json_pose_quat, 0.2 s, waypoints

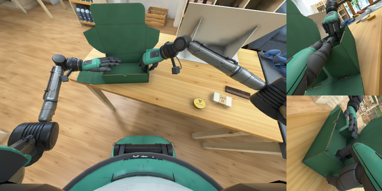R 543 -25 43, 25 10 -96, 0 99 11, 14, tips 15 32 124, 23 60 126, 6 61 125, -10 44 56, -22 42 51. L 529 199 9, 1 -55 -83, -23 81 -54, 29, tips 55 -104 74, 27 -143 97, 4 -153 102, -18 -144 98, -39 -124 84. Base. Head 0 50. Camera 171 0 457, 44 0 -90, 0 -100 0
{"right": {"position": [0.543, -0.025, 0.043], "rotation": [0.127, 0.009, 0.990, 0.053], "gripper": 0.014, "thumb": [0.015, 0.032, 0.124], "index": [0.023, 0.060, 0.126], "middle": [0.006, 0.061, 0.125], "ring": [-0.010, 0.044, 0.056], "little": [-0.022, 0.042, 0.051]}, "left": {"position": [0.529, 0.199, 0.009], "rotation": [0.029, 0.113, -0.951, 0.287], "gripper": 0.029, "thumb": [0.055, -0.104, 0.074], "index": [0.027, -0.143, 0.097], "middle": [0.004, -0.153, 0.102], "ring": [-0.018, -0.144, 0.098], "little": [-0.039, -0.124, 0.084]}, "base": [0.000, 0.000, 0.000], "head": [-0.002, 0.873]}

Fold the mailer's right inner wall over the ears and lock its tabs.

{"right": {"position": [0.544, -0.024, 0.043], "rotation": [0.123, 0.009, 0.991, 0.052], "gripper": 0.017, "thumb": [0.015, 0.030, 0.124], "index": [0.023, 0.064, 0.126], "middle": [0.006, 0.064, 0.125], "ring": [-0.010, 0.044, 0.059], "little": [-0.022, 0.040, 0.054]}, "left": {"position": [0.530, 0.198, 0.004], "rotation": [0.027, 0.113, -0.952, 0.284], "gripper": 0.030, "thumb": [0.055, -0.102, 0.076], "index": [0.027, -0.144, 0.097], "little": [-0.040, -0.122, 0.086]}, "head": [0.001, 0.873]}
